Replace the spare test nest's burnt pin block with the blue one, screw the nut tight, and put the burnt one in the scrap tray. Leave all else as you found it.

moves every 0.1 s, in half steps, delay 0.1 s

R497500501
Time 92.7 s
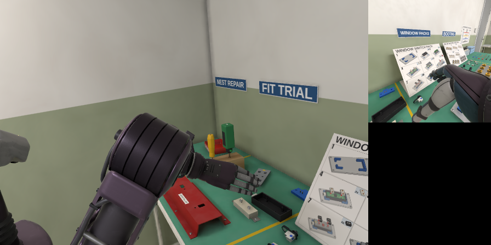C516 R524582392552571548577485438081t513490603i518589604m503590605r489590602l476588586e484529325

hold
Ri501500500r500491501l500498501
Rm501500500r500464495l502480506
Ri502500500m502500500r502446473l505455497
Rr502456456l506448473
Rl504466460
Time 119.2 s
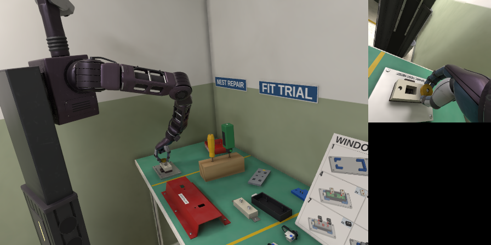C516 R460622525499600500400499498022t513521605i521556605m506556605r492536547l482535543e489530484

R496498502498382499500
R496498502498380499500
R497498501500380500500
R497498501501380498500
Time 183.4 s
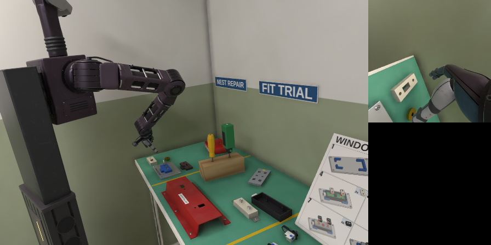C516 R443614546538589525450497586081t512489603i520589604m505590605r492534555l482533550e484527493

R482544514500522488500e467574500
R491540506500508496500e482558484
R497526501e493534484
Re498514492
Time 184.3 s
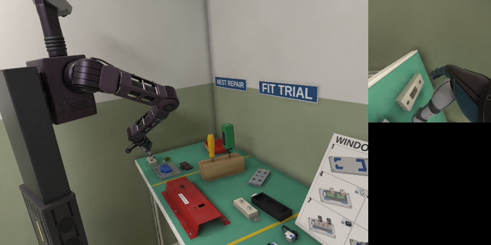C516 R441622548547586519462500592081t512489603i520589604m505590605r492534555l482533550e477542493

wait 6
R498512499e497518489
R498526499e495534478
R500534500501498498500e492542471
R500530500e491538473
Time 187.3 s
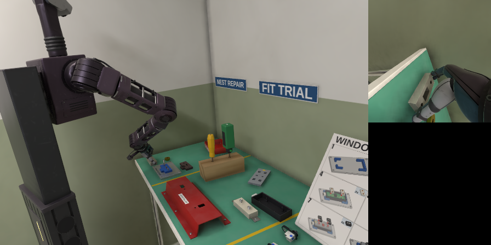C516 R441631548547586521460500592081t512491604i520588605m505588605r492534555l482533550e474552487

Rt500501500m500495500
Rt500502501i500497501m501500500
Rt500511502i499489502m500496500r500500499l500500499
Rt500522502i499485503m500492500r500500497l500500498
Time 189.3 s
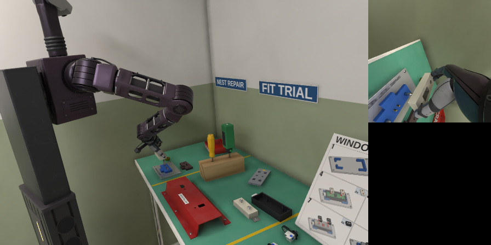C516 R458614525548586520461499592075t512496605i520584605m505584605r492535548l482535544e491539463

R521518471e500506458
R509514489498500499500e498504485
Re499502494
hold
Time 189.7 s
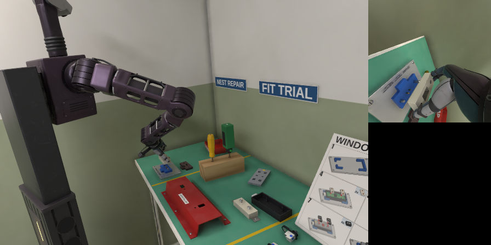C516 R463617519548586520462500592075t513496605i520584605m505584605r491536547l482536543e492540452

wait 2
R497500501
R499504502500498500500
R499508502
R499510502
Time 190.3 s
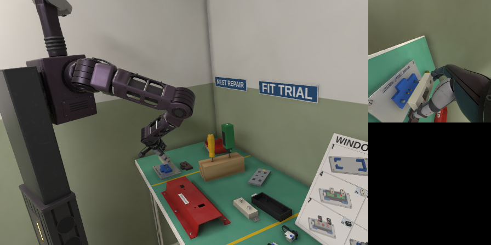C516 R463617519548586520461500592075t513496605i520584605m505584605r491536547l482536543e492540452

R497512501
R497512501
R497510501
R499510502t500526500
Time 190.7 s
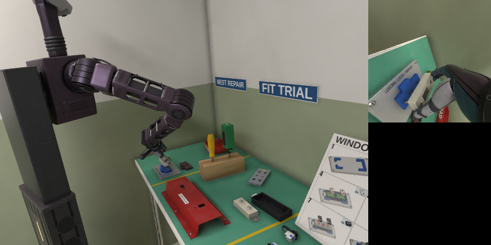C516 R463620519548586520461500592075t513496605i520584605m505584605r491536547l482536543e491541453

R499512502
R497512501
R497510501
R497510501
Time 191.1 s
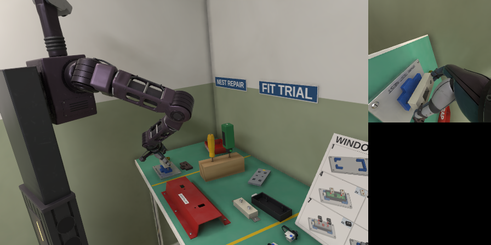C516 R463622519548586520461500592075t512496604i520584605m505584605r491536547l482536543e490543453

R497512501
R498512499
R500512500
R500510500
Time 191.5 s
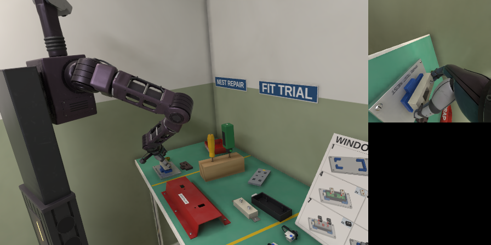C516 R463625519548586520461500592075t512496604i520584605m505584605r491536547l482536543e489544453

R497508501
hold
hold
hold
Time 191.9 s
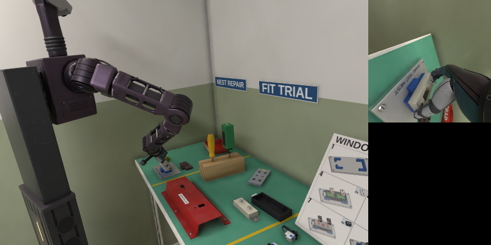C516 R463626519548586520461500592075t512496604i520584605m505584605r491536547l482536543e489545453

Rt500513502i500493502m500494501
Rt500499500i500499500m500499500
Rt500498500i500502500m500502500
R500496500t500497500i500504499m500504500
R500482500t500498500m500505500e508486503
R500466504500500500500m500503500e512476503
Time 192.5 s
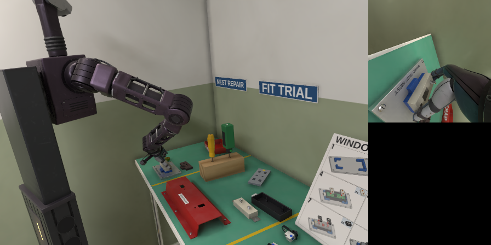C516 R463626519548586520461500592081t512492604i520588605m505586605r491536547l482536543e489545453

R498458518500506512500t500499500r500499501l500499501e515470507
R499460535498514522500i500501500r500498503l500498504
R501474555495524535500t501499500r500499505l500499503
R500486571494530543500l501499504
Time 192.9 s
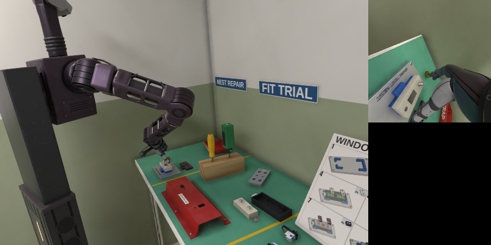C516 R463618524540590517467497594081t512491604i520588605m505588605r491534549l481534545e491540455

R500494575493536545500r500500502l500500503
R500496571492538542500r500500502
R499496566494544536500
R499498558496550528500r500500502l501500501e486510545
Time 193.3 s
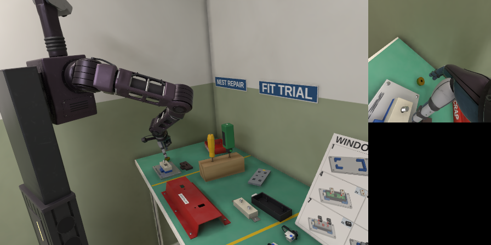C516 R462617538513599505493496600081t513490603i520588605m505588605r491534553l481534548e491538465

R498498548498554518500
R498500541498556511500r500500502
R498508534499552506500
R497518527498544503500l500499501
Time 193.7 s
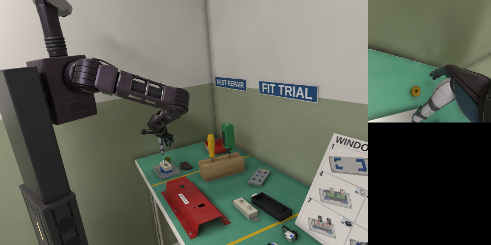C516 R462618547501600501531499595081t513490603i520588605m505588605r491534555l482534549e487542473

R498528515499528502500
R499530506
R497522501
hold
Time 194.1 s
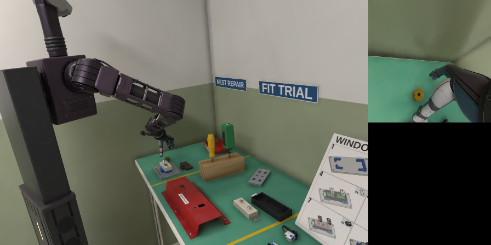C516 R462623550500600500546500589081t513490603i520588605m505588605r491534555l482533550e482548477

hold
hold
R500512500t500511501i500487501m500488500
R500526500e491508506
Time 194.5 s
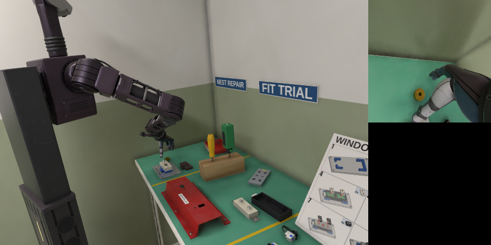C516 R462624550500600500546500589081t513490604i520588605m505588605r491534555l482533550e482549477

R497532501t500514501i500488500m500489500
R497530501t500510500i500491500m500489500
R496526500t500502500i500500499m500498500
R498520499t500510500i500495500m500494499r500500499l501500499
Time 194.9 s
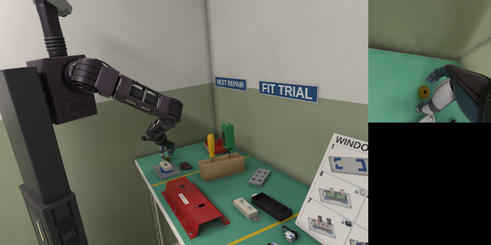C516 R462630550500600500546500589054t513506605i520572606m505573606r491534555l482533550e480551478

R498510499t500502500i500500499m500499500r500499500l501500500
Rt500511499i500494500m500494499r500500499l500500499
R497500501t500500499i500498500m500498500r500500501l500500501
Rt500508499i500495500m500495499r500501500l500500499
Rt500496500i500501500m500501500r500500501l500500501
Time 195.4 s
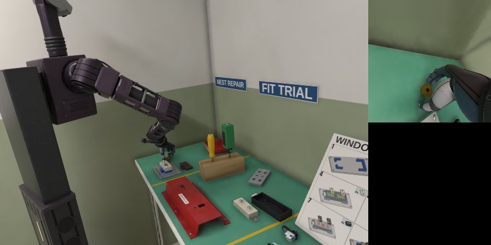C516 R462632550500600500546500589043t513513604i520568605m505568605r491534555l482533550e479553478

Rt500511500i500489500m500489500
Ri500488500m500489501
Ri500488500m500489500
Rt500502500i500500499m500501500
R497500501t501509498i499498499m500499499r500500498l501500498
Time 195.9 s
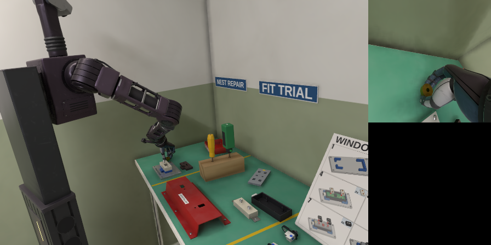C516 R462632550500600500546500589025t513520605i520558606m505558606r491534556l482533550e479553478

Rt502517495i499495498m500495497
Rt502518494i499492498m500493497r500500497
Rt501519494i499488497m500490496l501500498
Rr500500498
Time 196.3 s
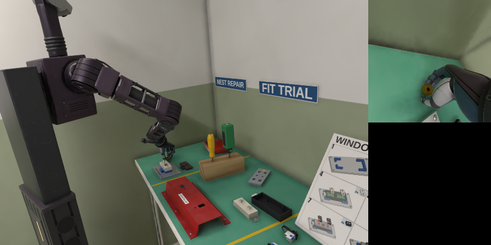C516 R462632550500600500546500589023t513523604i520559605m505559605r491534554l482533548e479553478

Rt501517495m500490497r500500498l501500498
R497494501r500500498l500500498
R497486501t502518494r500500498l500500498
R499464502
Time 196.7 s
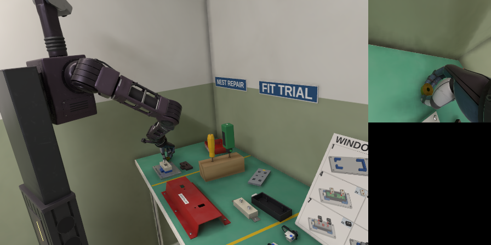C516 R462632550500600500546500589023t512523604i520558605m505558604r492534551l483533546e479553478

R497438501r500500498l500501498
R498424485e534458483
R494432456e537462464
R494454426r500501499l500501499e535472440
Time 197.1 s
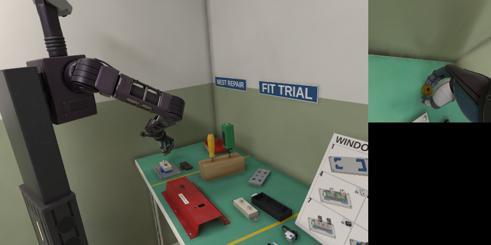C516 R462622549500600500546500589022t512523604i520558605m505558605r492534549l482534544e483548476

R492478403e528488421
R492494400500486500500e524486416
R493500418500462500500e523474425
R493502446498436499500t503519494r500501499e526456448
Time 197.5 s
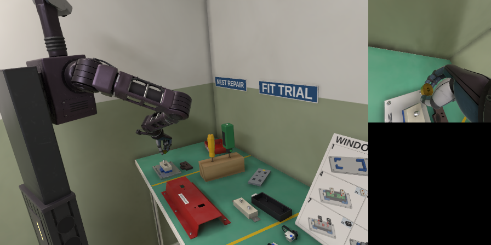C516 R461615532500600500543500590022t512523604i520558605m505558605r492534548l482534543e489544461

R495502473498412499500e528436485
R496502495499396502500e527420529
R498502503499392502500
R500498504500402500500
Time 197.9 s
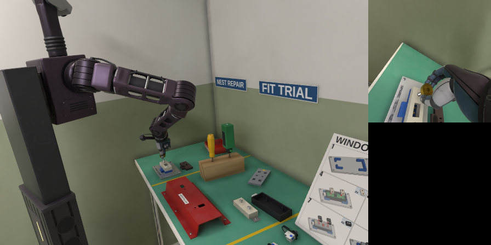C516 R460616524501600500488500599022t513523604i520558605m505558605r492535547l482535543e494532458

R502496504500416500500
R502496504500430500500e486448583
R501498503500430500500
R499502497498416499500e480492554
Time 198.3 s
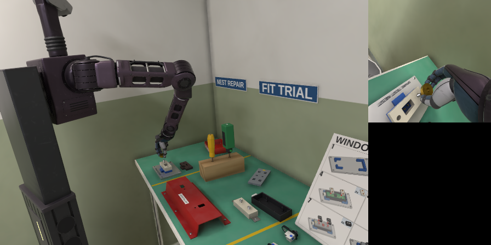C516 R460616526500600502434499575022t513523604i520558605m505558605r492535547l482535543e494518475

R498500499500400500500e479512548
R497502501498394499500e478534538
R499502502499392497500e478544528
R499502502499392497500e473554528
